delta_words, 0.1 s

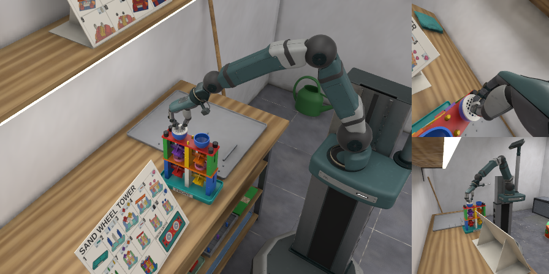R -65 1032 1237, -2 100 2, -98 -3 20, 6, tips 15 33 124, 21 55 125, 4 54 125. Base. Camera 1332, 2 66 75, 100 -3 0

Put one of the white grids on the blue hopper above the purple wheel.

R down 5 tipaway 0 open 4t500497500i500503500m500503500 B500500500
